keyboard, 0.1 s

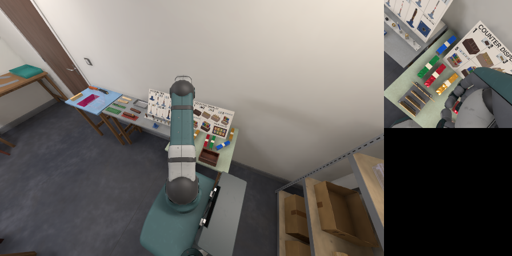R -69 688 723, -24 80 -56, 32 61 73, 0, tips 18 38 106, 19 57 108, 6 44 74. Base. Head -64 50. Camera 1104, 0 77 64, 100 0 0

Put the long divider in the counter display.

> f10
